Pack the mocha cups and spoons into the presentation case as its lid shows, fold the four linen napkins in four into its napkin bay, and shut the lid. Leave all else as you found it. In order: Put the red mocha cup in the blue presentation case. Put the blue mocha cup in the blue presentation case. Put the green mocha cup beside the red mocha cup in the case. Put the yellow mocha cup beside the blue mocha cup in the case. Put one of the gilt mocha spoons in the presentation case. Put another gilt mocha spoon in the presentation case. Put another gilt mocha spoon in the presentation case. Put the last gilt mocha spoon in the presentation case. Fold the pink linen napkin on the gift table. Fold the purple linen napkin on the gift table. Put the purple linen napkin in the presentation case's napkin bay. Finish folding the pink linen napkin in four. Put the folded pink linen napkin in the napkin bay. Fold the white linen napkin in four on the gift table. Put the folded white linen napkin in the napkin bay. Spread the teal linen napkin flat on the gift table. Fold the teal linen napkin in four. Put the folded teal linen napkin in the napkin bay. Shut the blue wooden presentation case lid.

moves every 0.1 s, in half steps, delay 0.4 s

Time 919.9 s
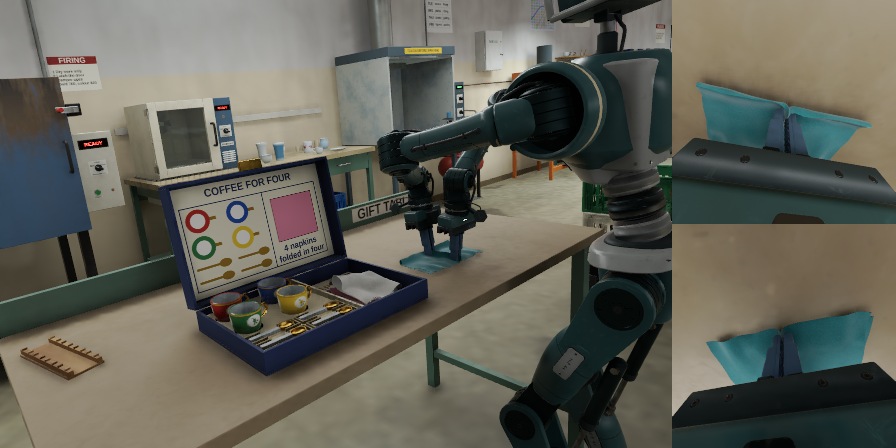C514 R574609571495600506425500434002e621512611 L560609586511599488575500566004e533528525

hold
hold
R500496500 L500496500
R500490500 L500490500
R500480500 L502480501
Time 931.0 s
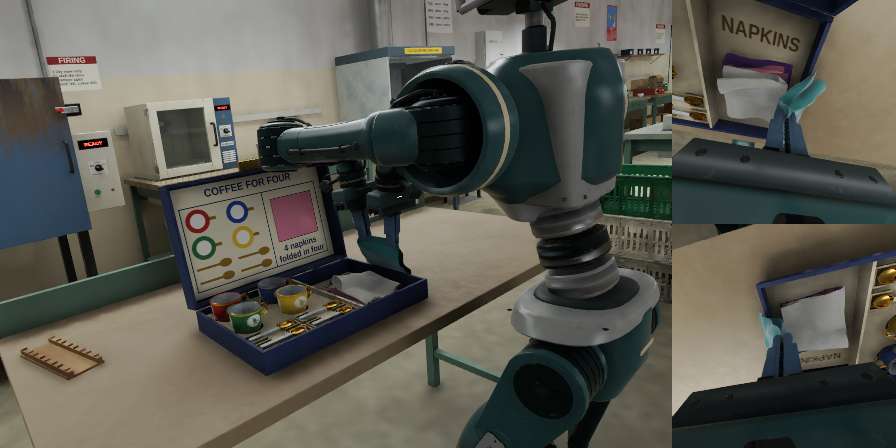C514 R526580520498600508424504435002e576492564 L512580536514599490576496565004e476514474

R480520480504500495500 L479518482505500496500
R481520481504500495500 L479518482504500495500
R481518481504500495500 L479518482504500495500
R481518479504500495500 L479518482505500496500
R481520479504500495500 L479518482506500495500
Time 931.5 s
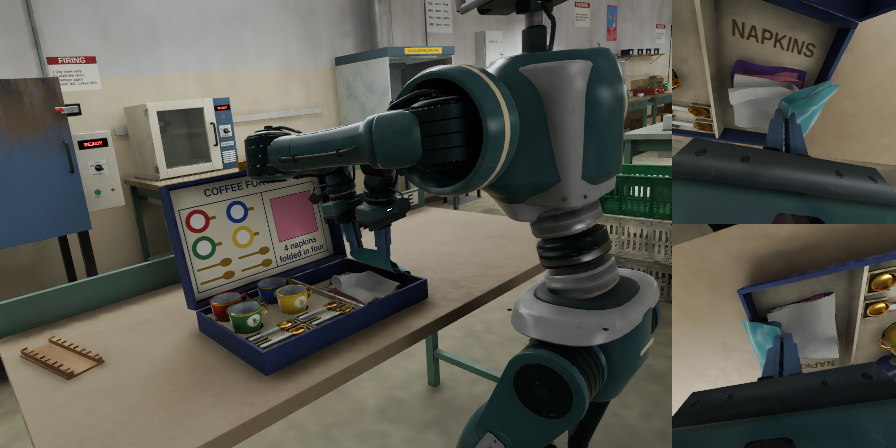C514 R520585515501599511425508435002e568496558 L507585531517598493575492565004e471517467

R481520481506500495500 L479518482505500494500
R481518481505500494500 L479516482505500494500
R481518479505500494500 L480516483506500495500
R481518479505500494500 L480516483505500496500
R481520479504500495500 L479516482505500496500
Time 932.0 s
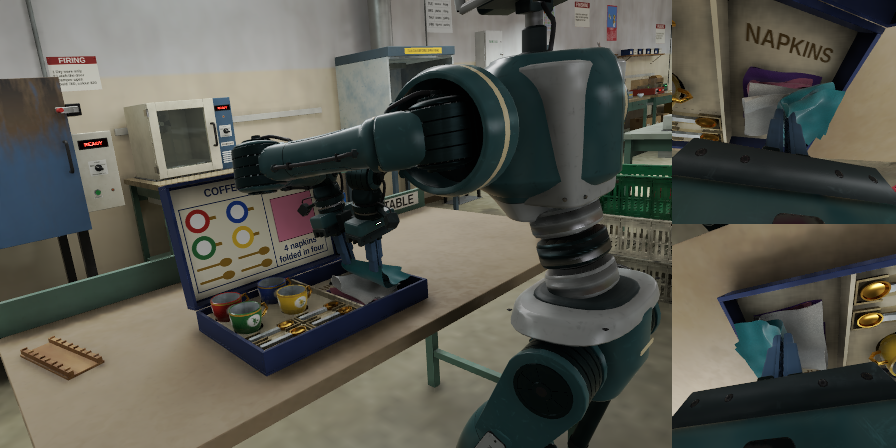C514 R515590510505599515425514435002e560501551 L501590526522597496575486565004e467520459

R481518481504500495500e483540475 L479516482504500495500
R481518481504500495500e488550479 L480516483504500495500e495504486
R483518483504500495500e488546479 L482514484505500496500e493504475
R488514486e491530481 L485510487504500498500e495508476
R493508490501500498500 L490506493502500497500
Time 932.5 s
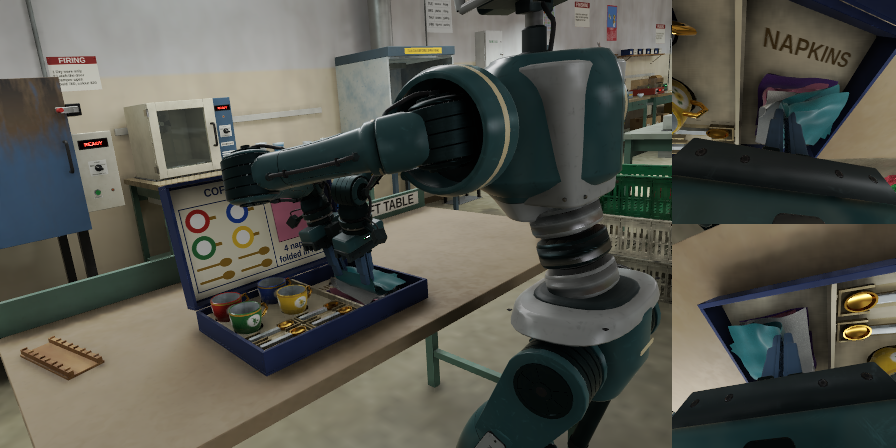C514 R510595505510598520426521436002e553506541 L496595521526596501574479564004e464523450

L494502498
hold
hold
hold
R501502498500500500514 L500502503500500503512
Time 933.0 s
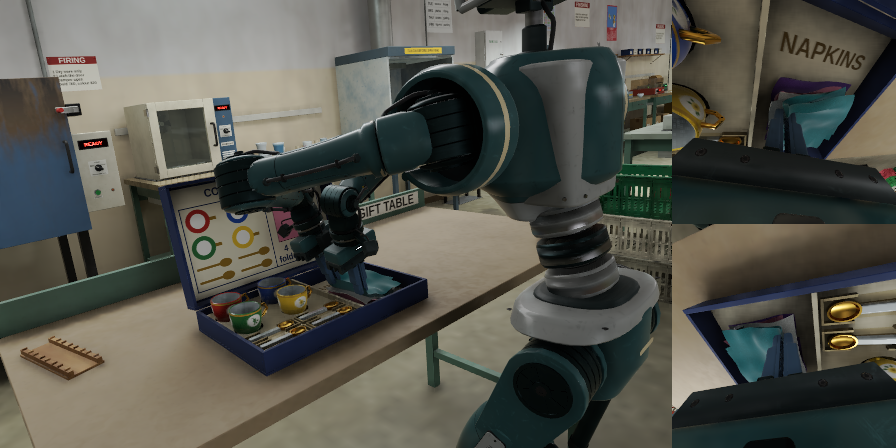C514 R506599502513597522426525437002e551515536 L493598518530595503573475563004e463525445

R502504501 L500504503
R502506501497498500500 L502504501
R500506503 L503506500
hold
hold
hold
